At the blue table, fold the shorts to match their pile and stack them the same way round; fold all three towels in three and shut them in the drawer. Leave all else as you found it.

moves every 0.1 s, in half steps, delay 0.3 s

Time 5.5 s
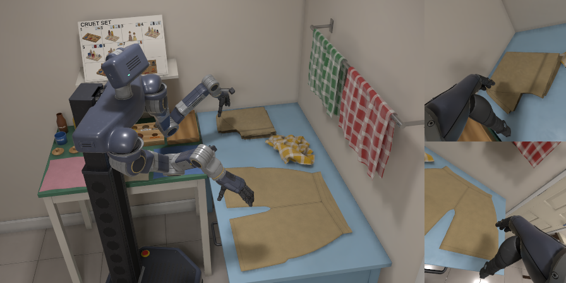C535 R506781561500600500600500490096t515488623i521606624m504606625r487607622l472604602e444776609 L498795752500600500459500409096t515512623i521394624m504394625r487393622l472396602e426790709

R522480487498498488500e515510480
R530474487497496483500e518508478
R535466483495496481500e520508475
R540462480495496481500e523512467
R542458480494494477500e524514461
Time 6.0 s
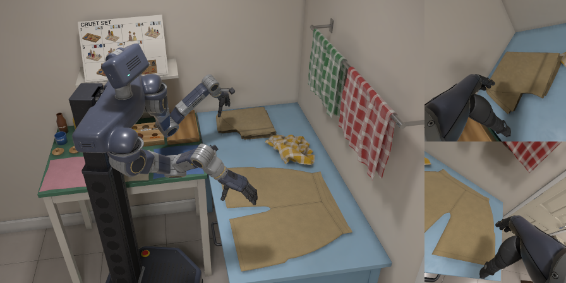C535 R510778560506600498599494491096t515488623i521606624m504606625r487607622l472604602e446777607 L498795752500600500459500409096t515512623i521394624m504394625r487393622l472396602e426790709

R544456480492492474500e525516457
R546452479492492474500e526516451
R546450481492490474500e525516445
R543452482492488474500e521518441
R539454484492486474500e518520438
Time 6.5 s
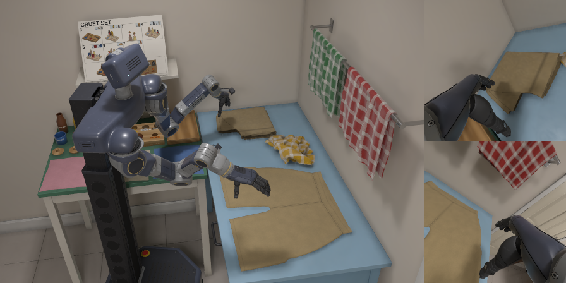C535 R522767555526596493597474498096t515488623i521606624m504606625r487607622l472604602e453780598 L498795752500600500459500409096t515512623i521394624m504394625r487393622l472396602e426790709

R538460488492484476500e512520433
R536466491491484478500e507520428
R531476495493482481500e502522425
R525484496497480483500e496522424
R521496497498480488500e490520423
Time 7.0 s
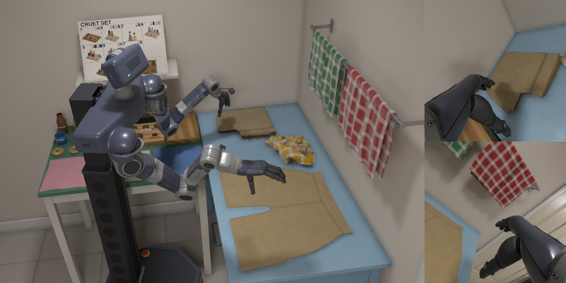C535 R536754550548587489588453512096t515488623i521606624m504606625r487607622l472604602e459784581 L498795752500600500459500409096t515512623i521394624m504394625r487393622l472396602e426790709

R518506499502480490500e483518425
R514514500505480493500e479516426
R510520502507480497500e477512428
R508518501506480499500e479504428
R508514503502480500500e485496427
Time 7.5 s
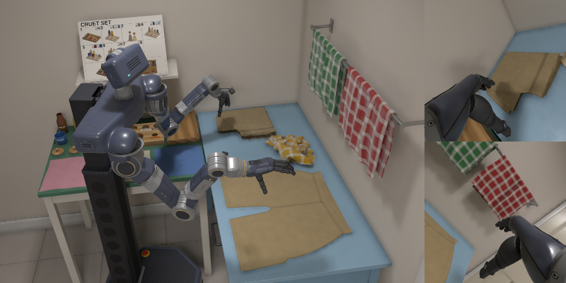C535 R544751550560580496577443529096t515488623i521606624m504606625r487607622l472604602e457789560 L498795752500600500459500409096t515512623i521394624m504394625r487393622l472396602e426790709

R510510502497482504500e493486426
R510512498493484505500e495478426
R507518493491484509500e493474426
R504528485490488511500e489472425
R500540474490492515500e481470428
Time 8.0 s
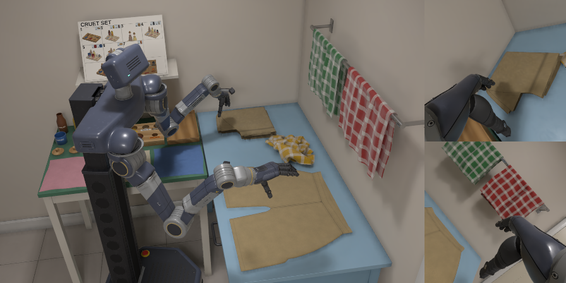C535 R548756552559580509570444543096t515488623i521606624m504606625r487607622l472604602e452788536 L498795752500600500459500409096t515512623i521394624m504394625r487393622l472396602e426790709

R494550463491494517500e474470431
R489558456493496519500e470470433 L498498500
R484566447495500521500e467470436
R479568440494502523500e463468442
R472570435496504524500e460468447
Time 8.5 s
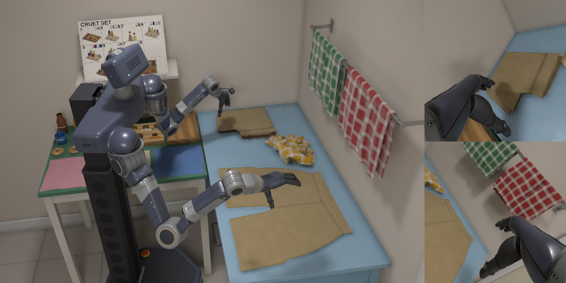C535 R548766546548587507572456554096t515488623i521606624m504606625r487607622l472604602e448782520 L498795752500600500459500409096t515512623i521394624m504394625r487393622l472396602e426790709

R466570432497506522500e459470453
R462568431499508522500e458472459
R458564433499510522500e461472464
R456560434499512520500e462476470
R455556438501512520500e464478474
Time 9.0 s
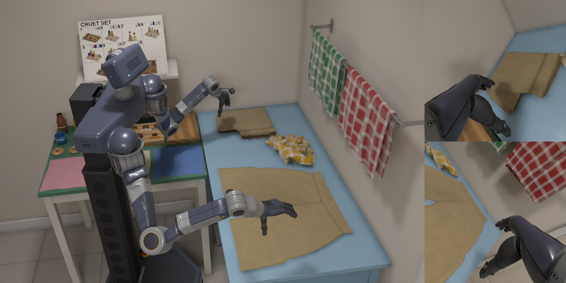C535 R541786529529596501581475554096t515488623i521606624m504606625r487607622l472604602e437774504 L498795752500600500459500409096t515512623i521394624m504394625r487393622l472396602e426790709

R456548445501510518500e469476477
R457542451500510514500e471480481
R462534458500508512500e474484486
R467528464500508510500e481486489
R474522474501506508500e485490492
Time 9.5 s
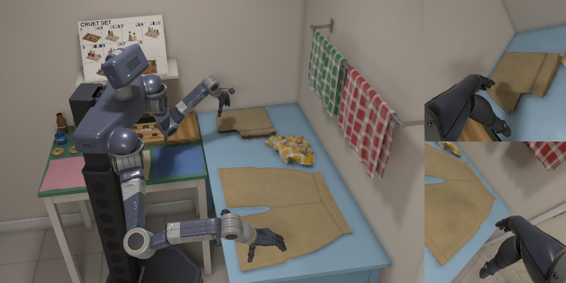C535 R528802512509600500589492545096t515488623i521606624m504606625r487607622l472604602e426767496 L498795752500600500459500409096t515512623i521394624m504394625r487393622l472396602e426790709

R480514483501504506500e491492495
R487506490
R495502495
hold
hold
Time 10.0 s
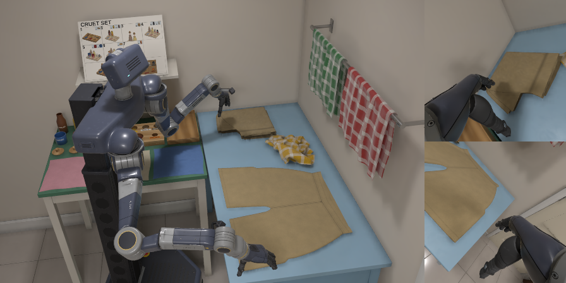C535 R520810503501600500592499539096t515488623i521606624m504606625r487607622l472604602e420764493 L498795752500600500459500409096t515512623i521394624m504394625r487393622l472396602e426790709

hold
hold
hold
R496498501
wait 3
R498498500t500508501i500492501m500492500r500492500l500494503 L499498482500508500500t500492501i500508501m500508500r500508500l500506503
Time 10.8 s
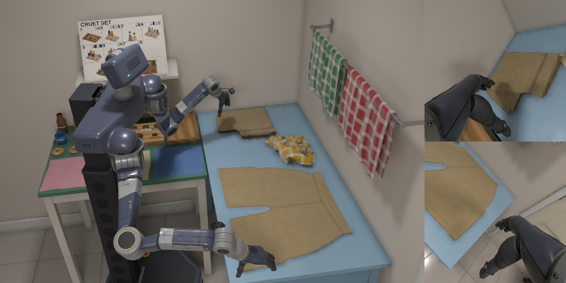C535 R520810503500600500592500538096t515488623i521606624m504606625r487607622l472604602e419764493 L498795752500600500459500409096t515512623i521394624m504394625r487393622l472396602e426790709

Rt500512501i500488501m500488500r500488500l500491505 L498500459500516500500t500489501i500512501m500512500r500512500l500509505
Rt500512501i500487501m500488500r500488500 L499500441500524500500t500488501i500513501m500512500r500512500
Rt500512500i500489500m500488500r500488500l501494503 L499498427500532500500t500488500i500511500m500512500r500512500l501506503
Rt500512500i500489500m500488500r500488500l501491503 L498498421500534500500t500488500i500511500m500512500r500512500l501509503e484518473
Rt500512500i500490500m500488500r500488500l501490502 L496500420500534500500t500488500i500510500m500512500r500512500l501510502e484516473
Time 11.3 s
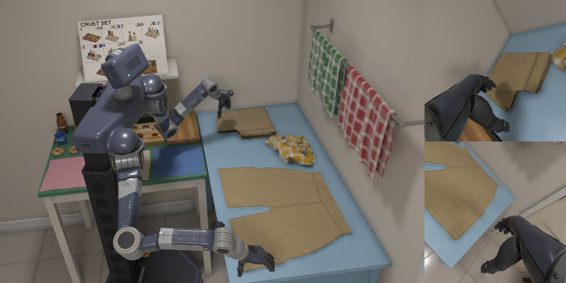C535 R519810503500600500592500539084t515498624i521595625m504597625r488597622l472598606e419764493 L498795746500600500452500412084t515503624i521405625m504403625r488403622l472402606e426791707

Rt500501500i500501500m500499500r500495500l500492501 L496500420498534500500t500499500i500499500m500501500r500506500l500508501e488516472
Rt500510500i500496500m500498500r500495500l499495499 L496500420498534500500t500490500i500504500m500502500r500505500l499505499e490516470
Rt500501500m500496500l499505498 L496500420498534500500t500498500m500504500l499495498e492514470
Rt500503500i500496500m500495500r500496500l499498498 L494500420500534500500t500497500i500504500m500505500r500503500l499502498e492514470
Rm500499500r500498500l500498499 L494500420500534500500m500501500l500502499
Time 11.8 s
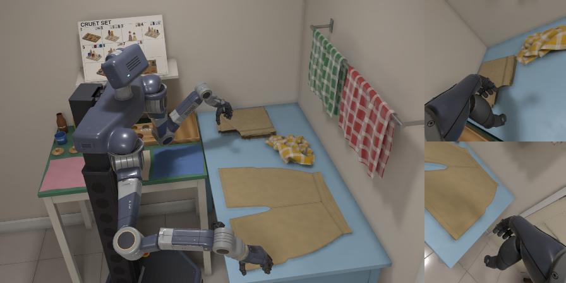C535 R519810503500600500592500538058t515511625i521584626m504584625r488582622l474582611e419764493 L498795724500600500426501432058t515490625i521416626m504416625r488418622l474418611e422796699

Rt501516498i500492499m500497499 L494500420498534500500t501484498i500508499m500503499
Rt500502500i500497500m500498500 L492500420498534500500t500498500i500503500m500502500l500501500
Rt500510498i500494499m500495499 L492500420500534500500t500490498i500506499m500505499
Rt499493500i500502500m500499500 L492500420500534502500t499507500i500498500m500501500
L490500420498534502500e497504479
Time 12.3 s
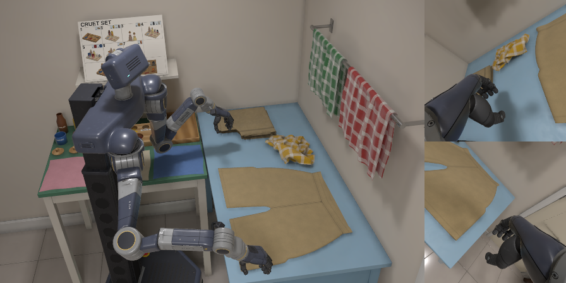C535 R519810503500600500592500538039t516523624i521575625m504578625r488578622l473580609e419764493 L496795699501600500407501463038t516477624i521425625m504422625r488422622l473420609e420801688

L490500420498532500500e495504477
L490502420500532500500e497506477
L488502419500534500500
L488500419498534500500
L491500418498534500500
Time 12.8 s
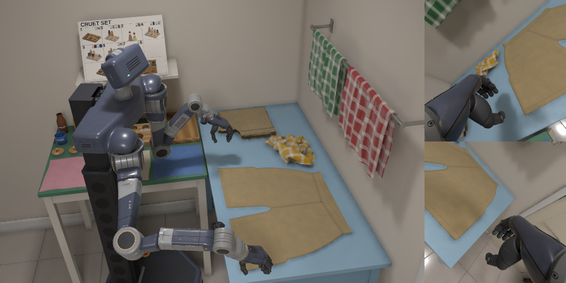C535 R519810503500600500592500539045t515517624i521577625m504577625r488578622l473580609e419764493 L494795678500600500400500491045t515483624i521423625m504423625r488422622l473420609e419802682

L491500418500534500500
L489502417500534500500e515498519
L487502417498534500500
L487504413498534500500
L490504409498534500500
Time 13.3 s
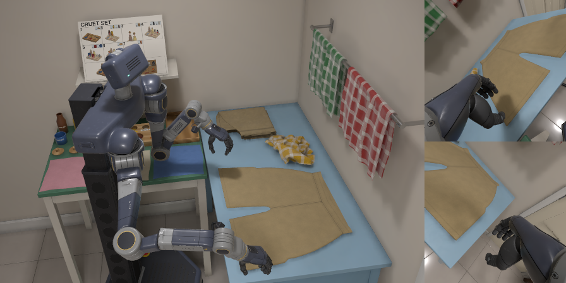C535 R519810502500600500592500538046t514516624i521577625m504577625r488578622l473580609e419764493 L491795652500600501404500527045t515484624i521423625m504423625r488422622l473420609e421803679

L490504409498532500500
L488506409498532500500
L486506409498534500500e569482515
L484506408500534500500
L484508408498534500500
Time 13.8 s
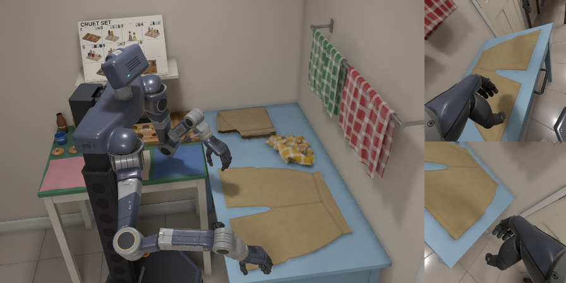C535 R519810502500600500592500538046t514516624i521577625m504577625r488578622l473580609e419764493 L488796630500600500415500553045t515484624i521423625m504423625r488422622l473420609e430801684

L484508410498534500500
L481508412498534500500
L479508414498534500500
L476508417498532500500e556476468
L476508419498532500500e552476466
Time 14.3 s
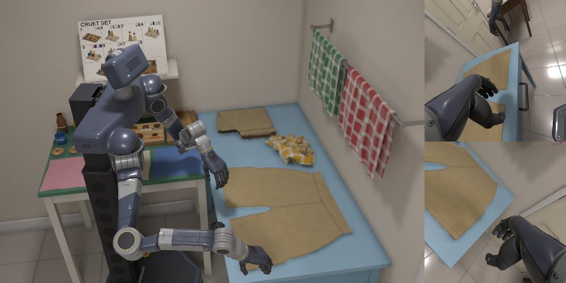C535 R519810502500600500592500538046t514516624i521577625m504577625r488578622l473580609e419764493 L484799604500600501437500578046t515484624i521423625m504423625r488422622l473420609e450796684

L473510425498534500500e544478462
L471510429498534500500
L468508432498532500500
L463508438498528500500
L457508441498526500500
